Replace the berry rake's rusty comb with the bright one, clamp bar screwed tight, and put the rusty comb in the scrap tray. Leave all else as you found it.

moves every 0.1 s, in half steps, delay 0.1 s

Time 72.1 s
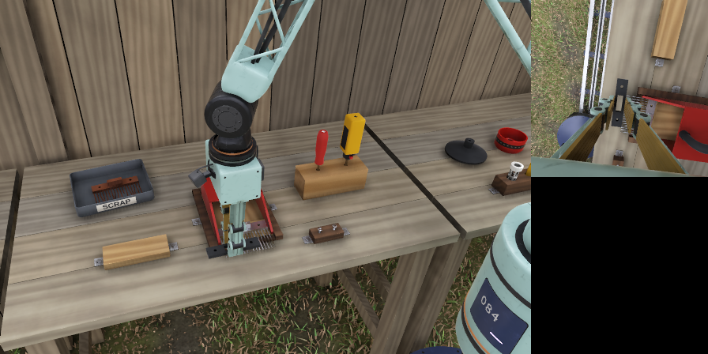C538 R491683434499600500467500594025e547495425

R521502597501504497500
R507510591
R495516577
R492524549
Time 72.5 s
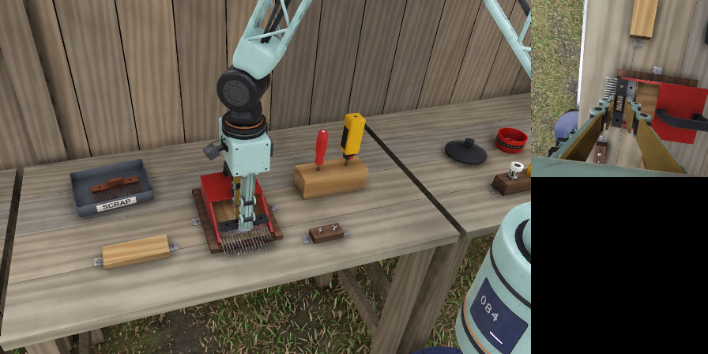C538 R493684454500600498468502595025e548497438

R497530524
R497524508
R498514501
R500508500
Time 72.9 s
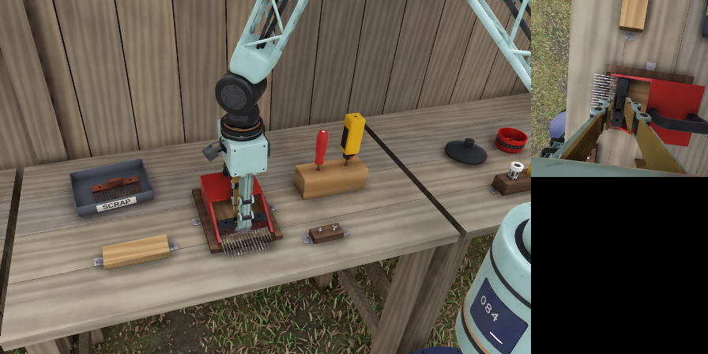C538 R492689457501600500468500595025e545501440

hold
hold
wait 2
R499502498
R499504498
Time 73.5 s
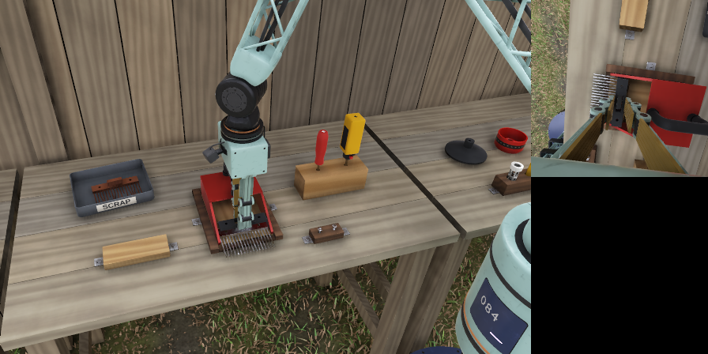C538 R492690457501600500468500595025e545501440

R498506501
R498508501
R500510500
R500510500
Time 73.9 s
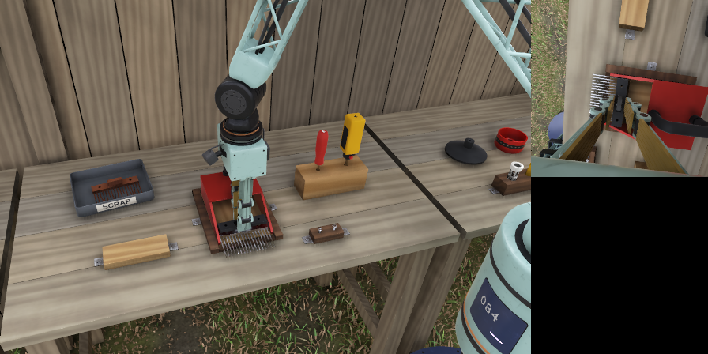C538 R492692457501600500468500595025e543502441

R500510500
R500510500
R500510500
R500508500
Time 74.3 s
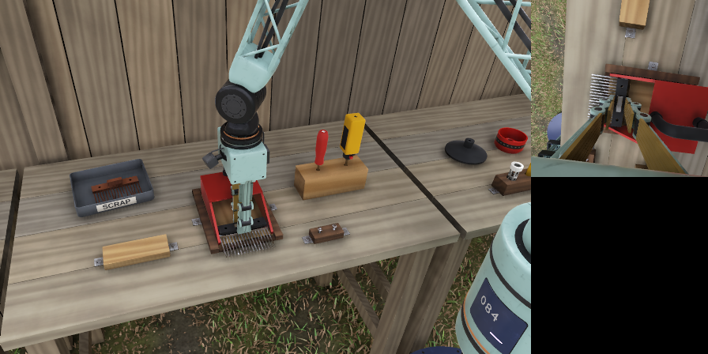C538 R492694457501600500468500595025e542504441

hold
R500500500
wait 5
R500500500500500500515
hold
hold
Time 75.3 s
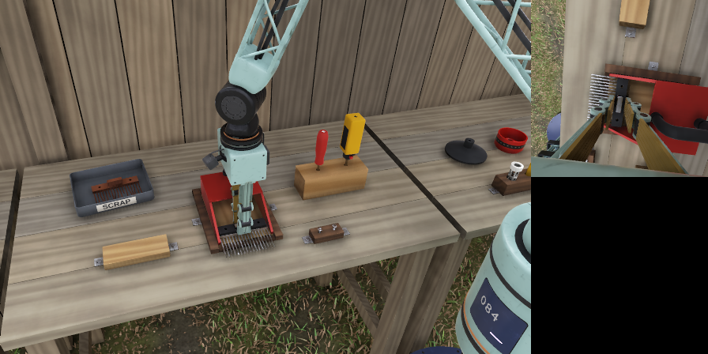C538 R492694457500600500468500595033e542504441

hold
R502494499
R502476499
R504458500500500500482
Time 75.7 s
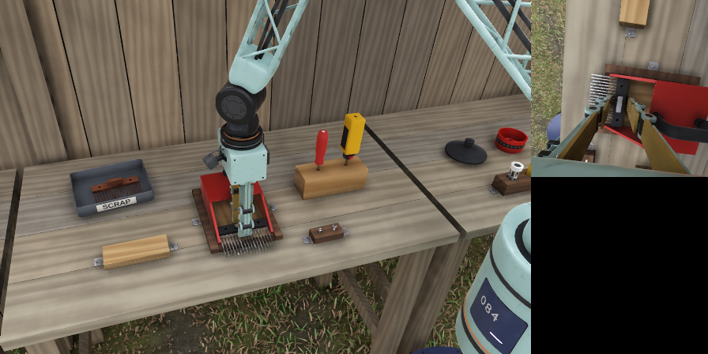C538 R492693457500600500468500595040e544502441

R518446500
R540448499
R573470498
R595492496
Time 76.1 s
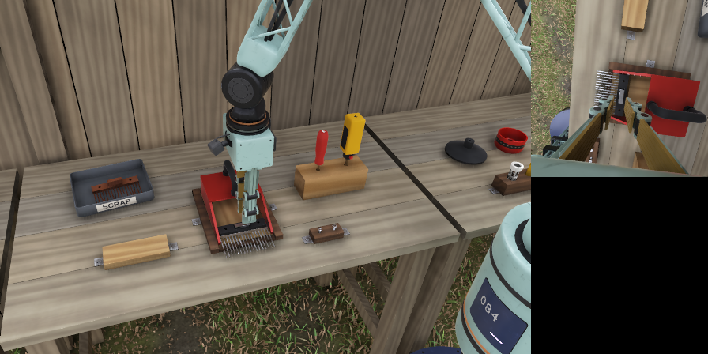C538 R499682457500600500468500595022e554493439

R604502496
R606502497
R606502497
R601504495
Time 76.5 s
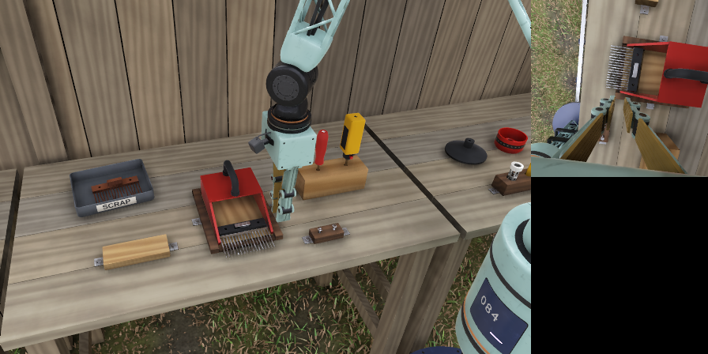C538 R522682456499600500468499595022e563487441

R590512496
R571522497
R542530499
R518534500
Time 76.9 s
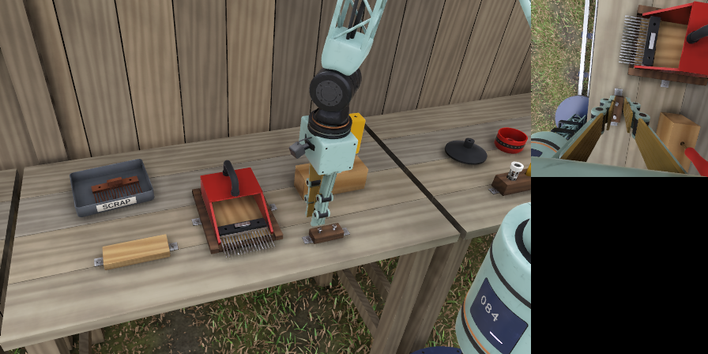C538 R539686455499600500468499595022e564487445

R504526498
R499514498499500498500
R500504500
hold
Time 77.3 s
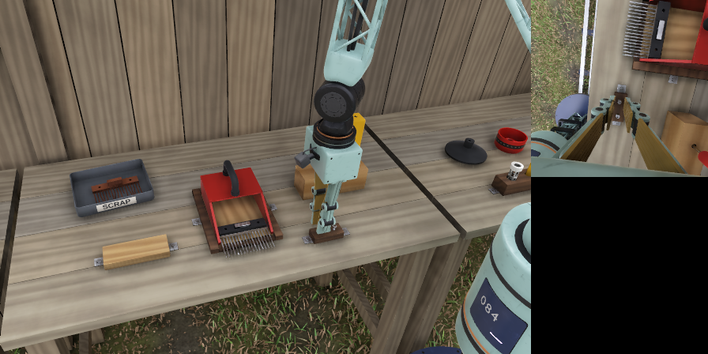C538 R540690455500600500468500595022e560490447

hold
hold
hold
R499512498
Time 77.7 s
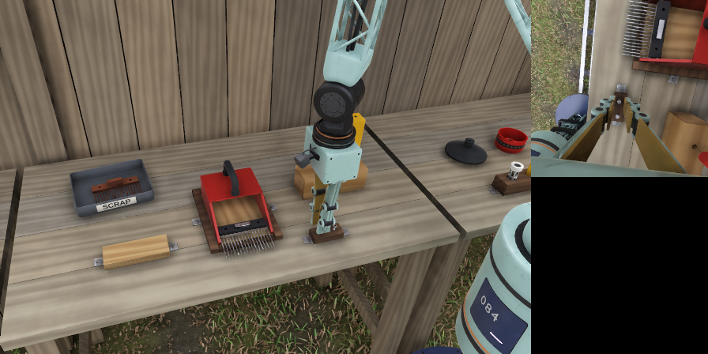C538 R541690455500600500468500595022e560490447

R499522498500500500478
R497518499
R500506500
hold
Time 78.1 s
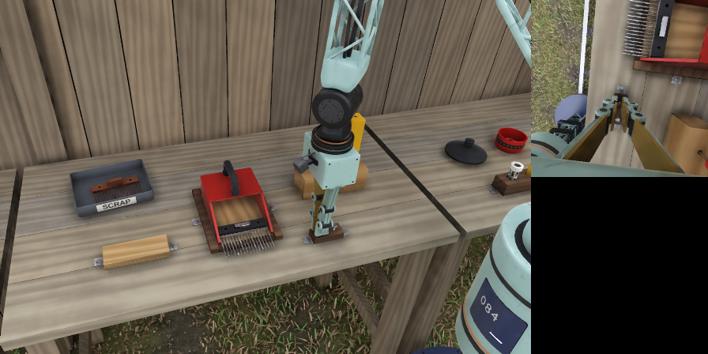C538 R540694455500600500468500595010e557493448

hold
hold
hold
R500486500
R500472500
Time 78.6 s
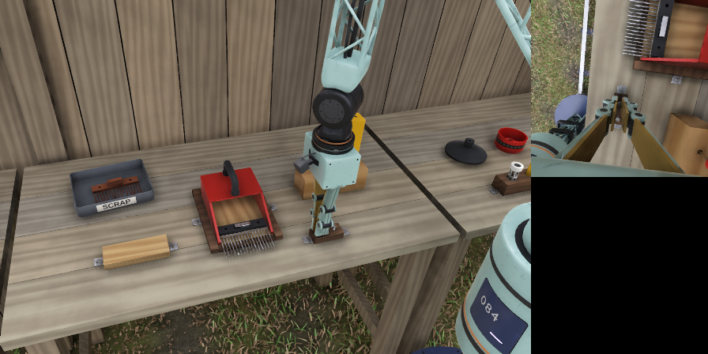C538 R540693455500600500468500595010e558492447

R500462500
R496462500
R482456500
R463456499
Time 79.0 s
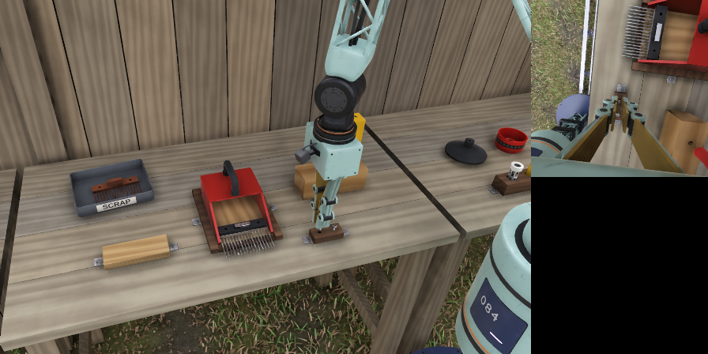C538 R540685455500600500468500595010e566485444

R436472497
R411492497
R397502497
R395502498
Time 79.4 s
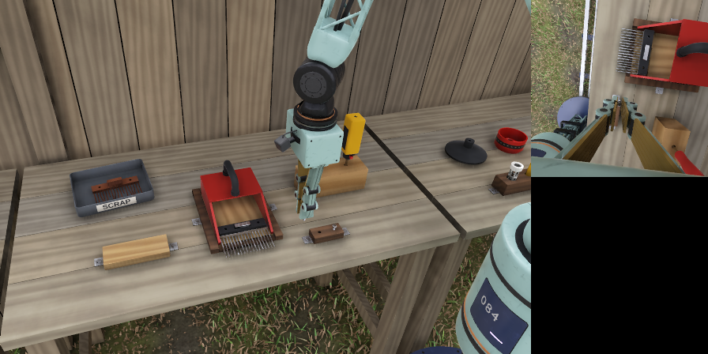C538 R524680454502600500468501595010e562486439

R397502497
R398502499
R398500499
R402502497
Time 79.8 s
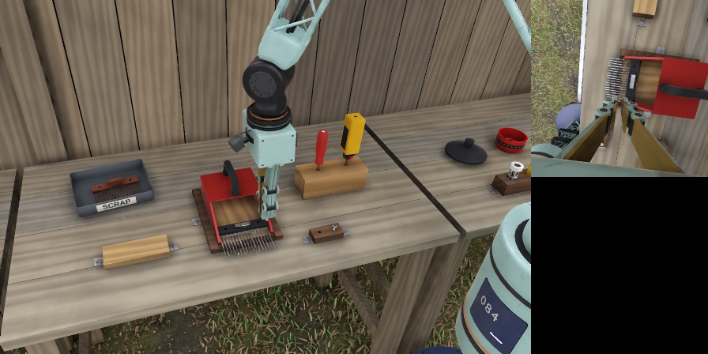C538 R502680454502600500468501595010e553493437

R412506496
R429510498
R454520499
R478530500
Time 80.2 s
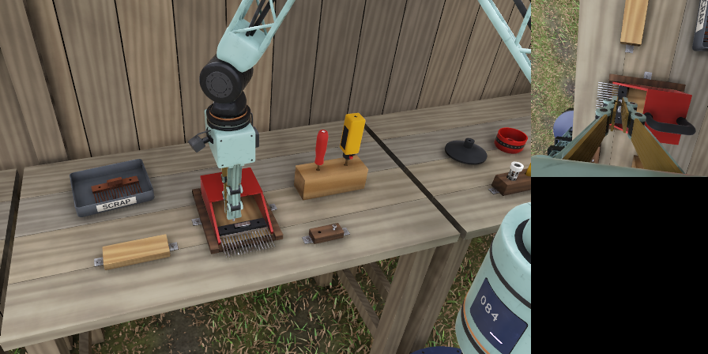C538 R484681453502600500468501595010e545500436

R493526499
R500516500
hold
R501502502
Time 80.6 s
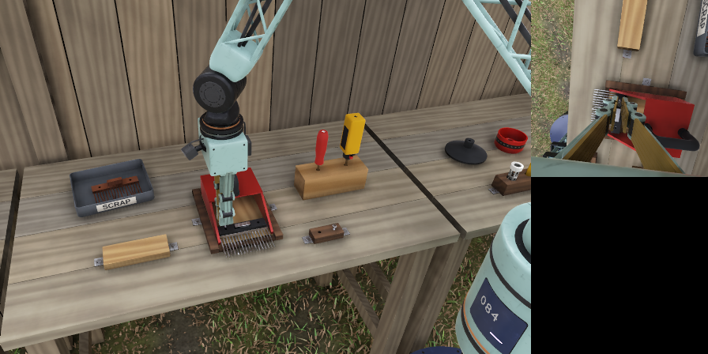C538 R482686453500600500468500595010e543502437

hold
hold
hold
R500502500
R500504500
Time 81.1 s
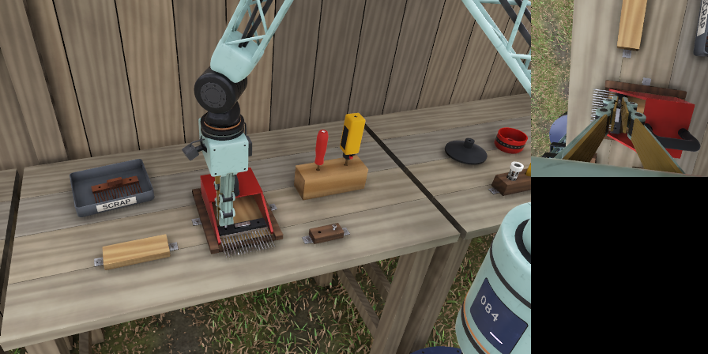C538 R482686454500600500468500595010e543502437

R500506500
R500508500
R500510500
R500512500
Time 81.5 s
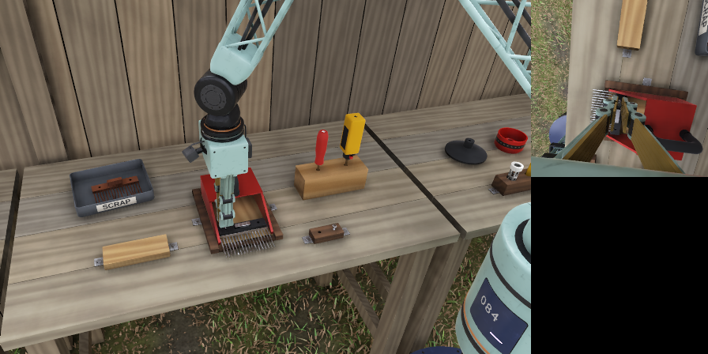C538 R482688454500600500468500595010e542503437

R502512499
R500510500
R500510500
R500510500
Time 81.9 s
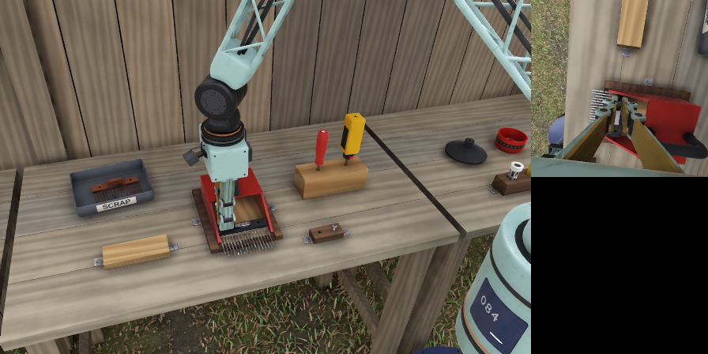C538 R482690454500600500468500595010e540504438

R500510500
R500508500
R500506500
hold
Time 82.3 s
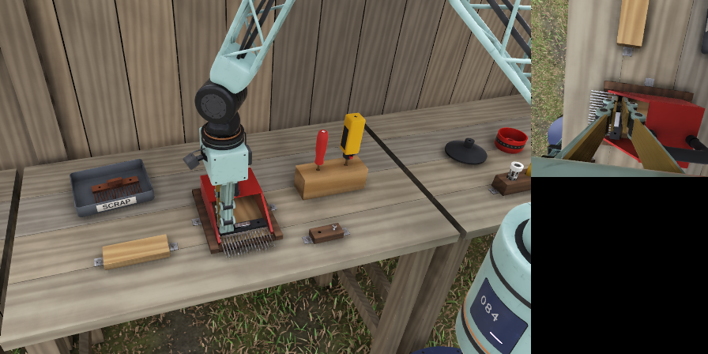C538 R482692454500600500468500595010e539506438

hold
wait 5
R500500500500500500512
hold
hold
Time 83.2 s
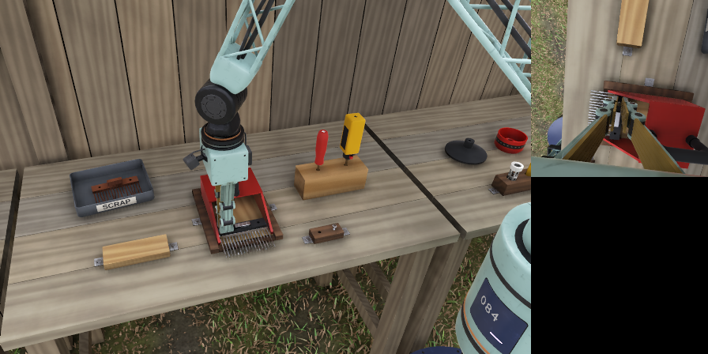C538 R482692454500600500469500595010e539506438

hold
hold
hold
R500496500
R500480500
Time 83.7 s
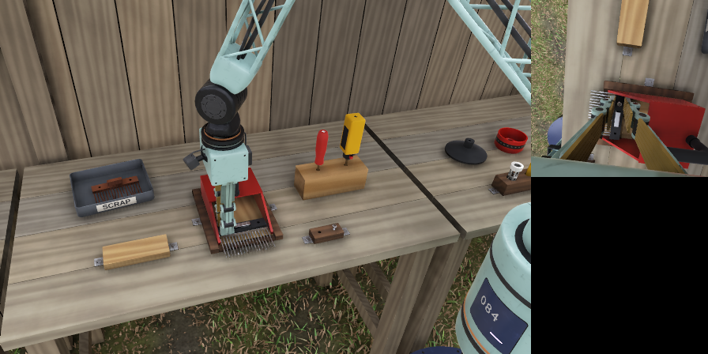C538 R482692454500600500468500595022e540505438

R504462500
R525454501
R551458503
R580474506
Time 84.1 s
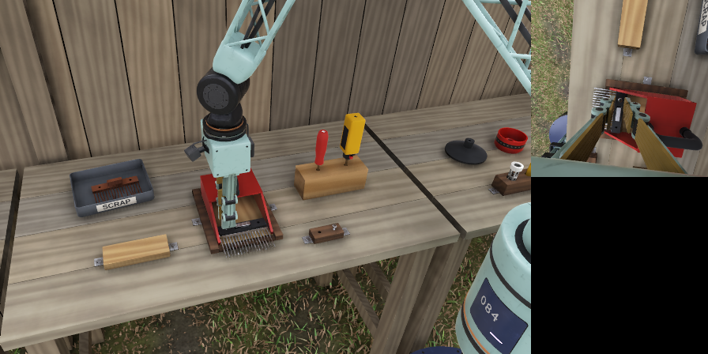C538 R486684454500600500468500595022e547498437

R598492508
R603502508
R606502508
R606502508
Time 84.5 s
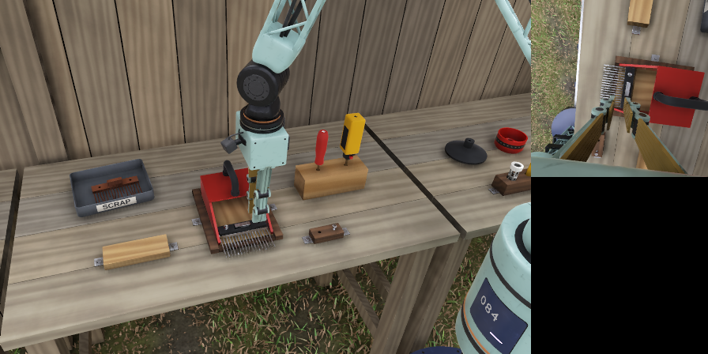C538 R507682455498600500468500595022e557490440

R606500508
R607500506
R605502507
R603506508
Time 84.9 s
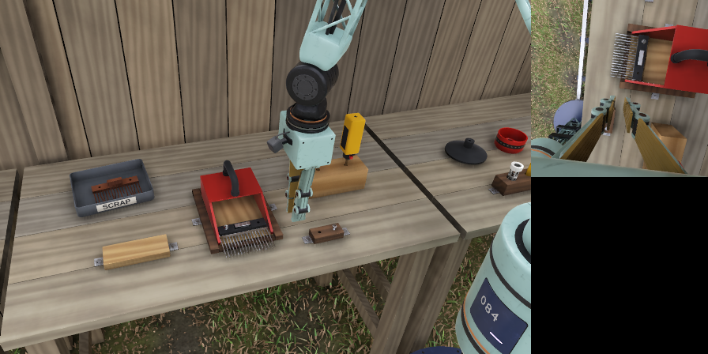C538 R531682457498600500468500595022e566485444

R596512507
R572530504
R541548501
R516550501
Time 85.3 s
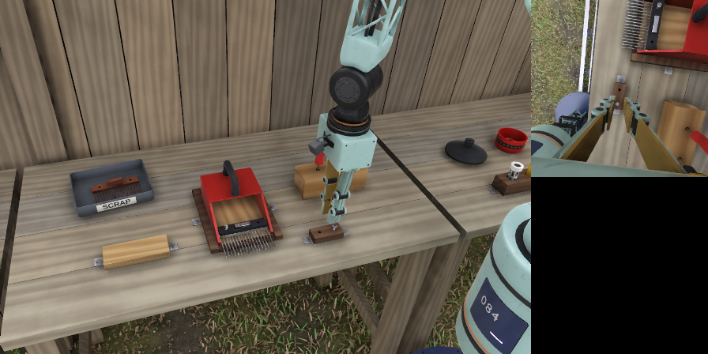C538 R549687458498600500469499595022e566487451

R504536500501500497478
R499520498
hold
R500502500
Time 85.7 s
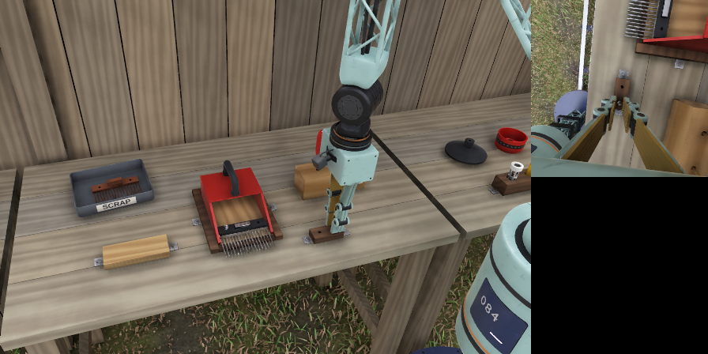C538 R550693458500600500468500595010e561491453

hold
hold
R500500500500500500500
hold
hold
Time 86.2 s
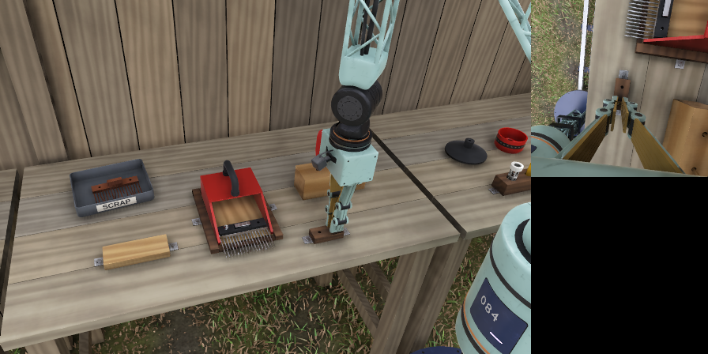C538 R550694458500600500468500595010e561492453

R500486500
R500472500
R501462502
R496462502
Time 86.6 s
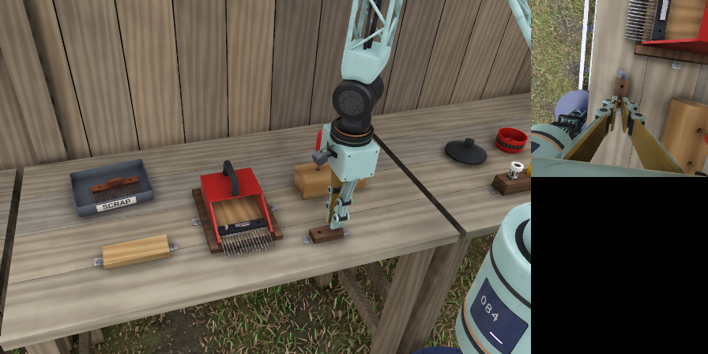C538 R550688458499600500468500595010e566487450

R482456500
R462456500
R434472503
R408492505
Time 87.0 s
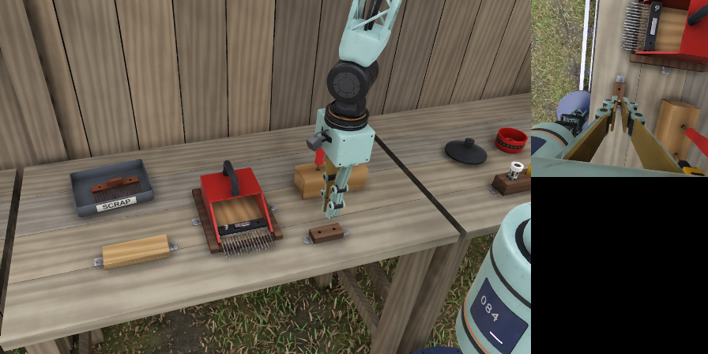C538 R542680459500600500469500595010e571482445

R396504504
R395502502
R395502502
R400502502
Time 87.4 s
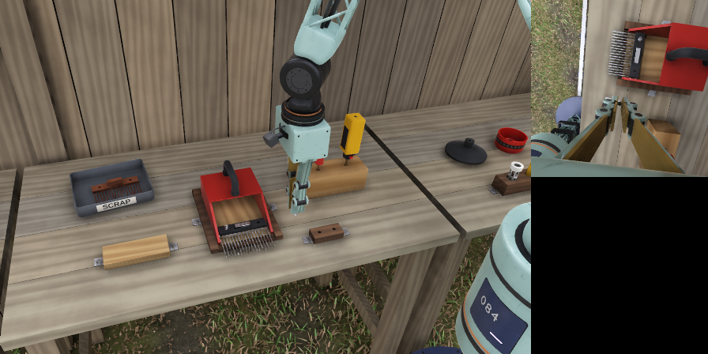C538 R519680460502600500469500595010e562487442

R411506503
R427508502
R454520502
R478530500
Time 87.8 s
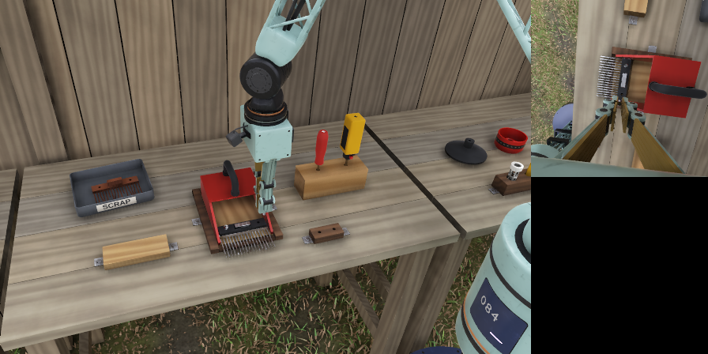C538 R503682460502600500469501595010e554493442

R494526501
R500514500
R502506499
hold
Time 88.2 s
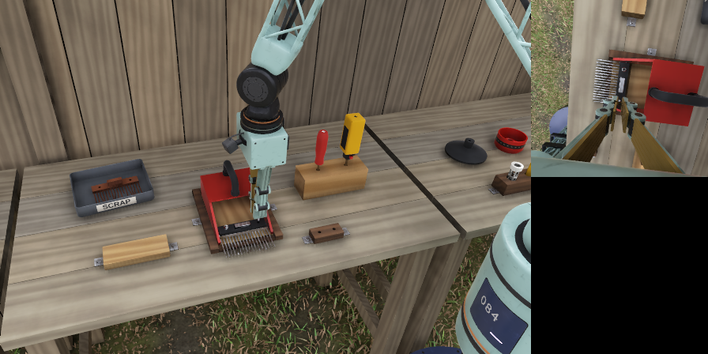C538 R502686460500600500469500595010e552495443

hold
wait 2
R500502500
R500506500
R500508500
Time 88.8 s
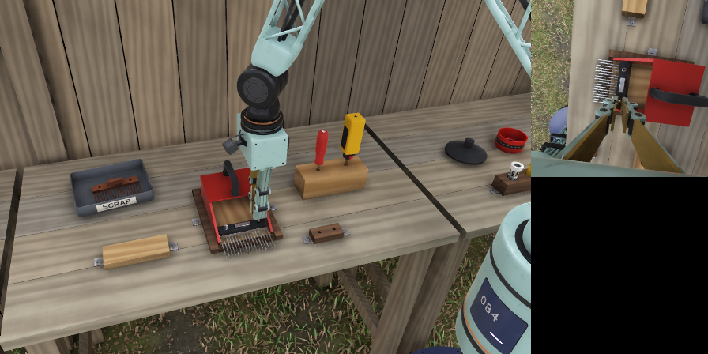C538 R502686460500600500469500595010e551496443

R500510500
R500510500
R500510500
R500510500
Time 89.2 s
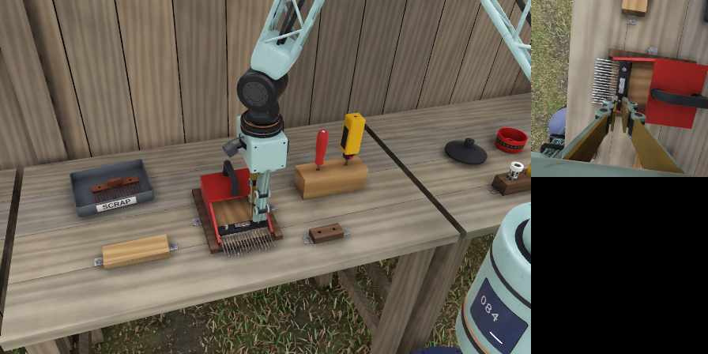C538 R502689460500600500469500595010e550497443

R500510500
R500510500
R500510500
R500510500
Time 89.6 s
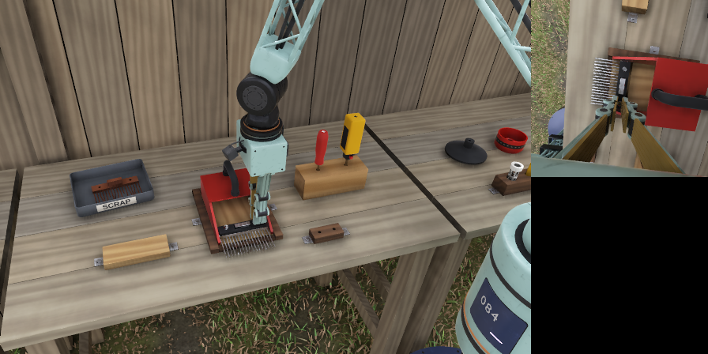C538 R502691460500600500469500595010e548499444

R500508500
hold
hold
hold
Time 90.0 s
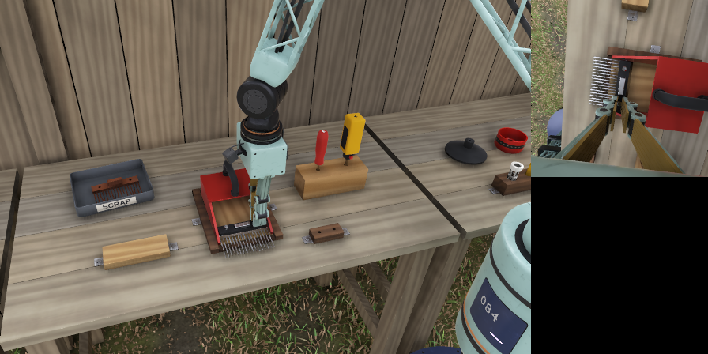C538 R502692460500600500469500595010e547500444

R500500500500500500512
hold
hold
hold
hold
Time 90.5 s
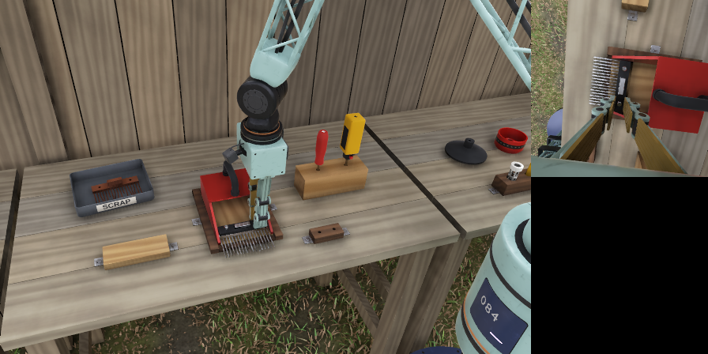C538 R502692460500600500469500595022e547500444

hold
R500488500
R500470500
R503450501
R509432504
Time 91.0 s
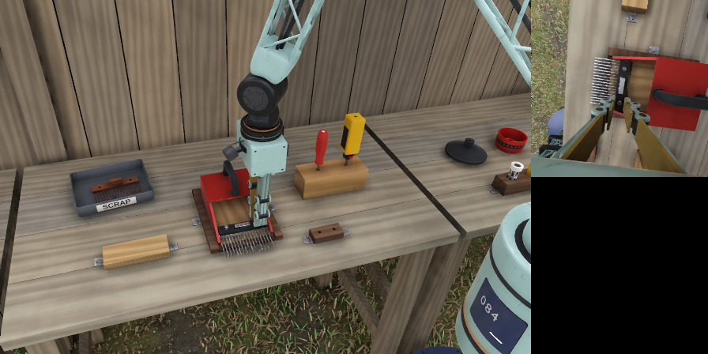C538 R502688460499600500469500595022e552495443

R522424511499500498540
R535420520499500498540
R549424529499500498540
R561426536499500498540
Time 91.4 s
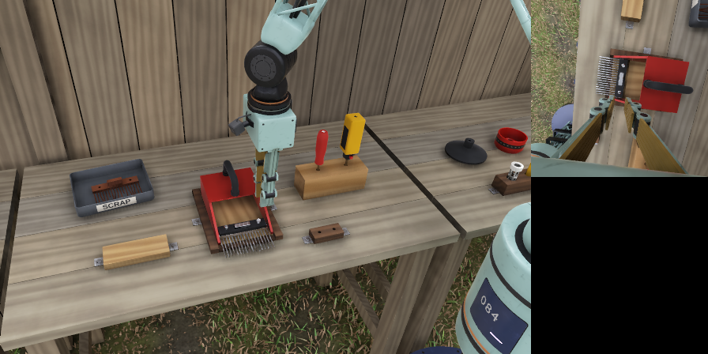C538 R508671463499600500468499595039e567483441

R567428538
R566428540
R568430539
R568434544
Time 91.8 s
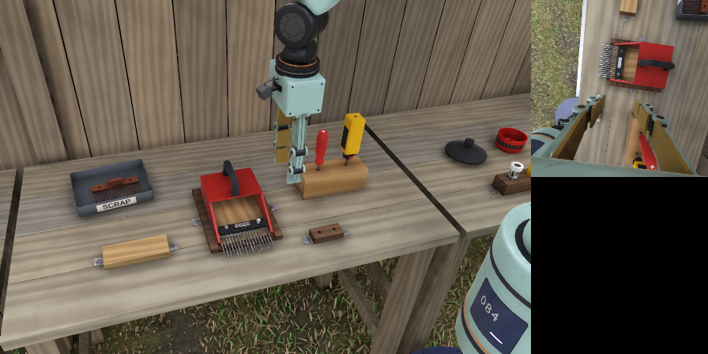C538 R522655472498600500468500595072e587472441

R570440547
R572448553
R574458561
R575470567
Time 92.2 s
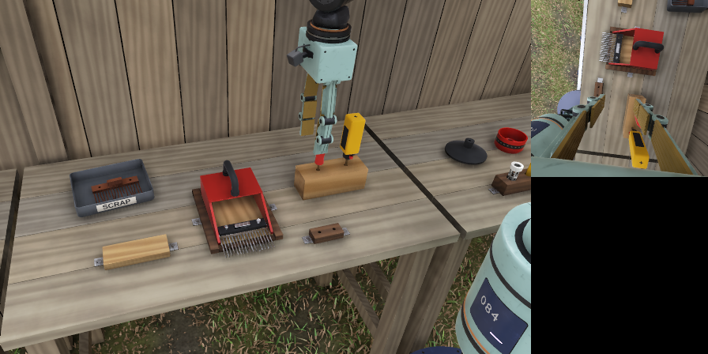C538 R538642482498600499468500595072e603466442

R575484571
R573494572
R567504569
R558512560
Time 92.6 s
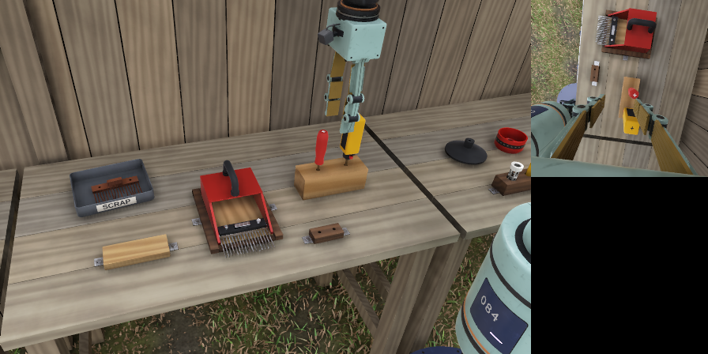C538 R554639497498600498468501595072e612465447

R546514546
R533514533
R519510519
R507506510
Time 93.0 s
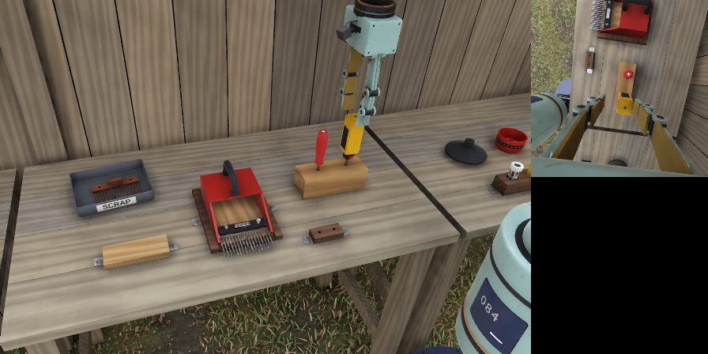C538 R563641506499600499468501595072e614465452

hold
hold
R504518512501500502500
R507538523499502507500
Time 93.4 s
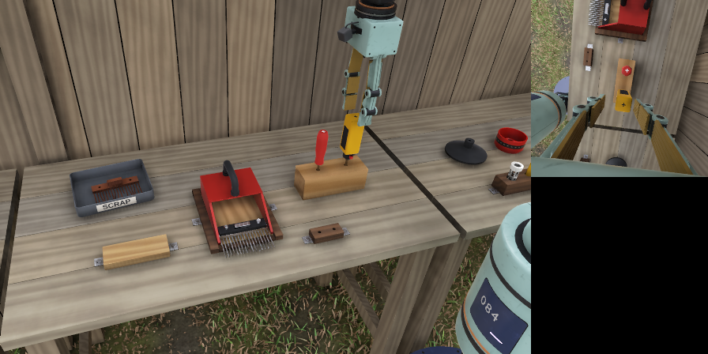C538 R563642507500600500468500595072e613466453

R504558525497502508500
R502568517
R497584508501500502500
R495596503
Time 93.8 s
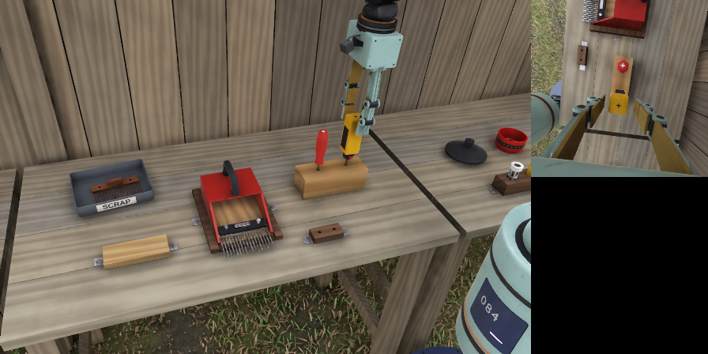C538 R564655512496600498469501595072e606473466

R496590500
R498572496
R503546487
R505524479
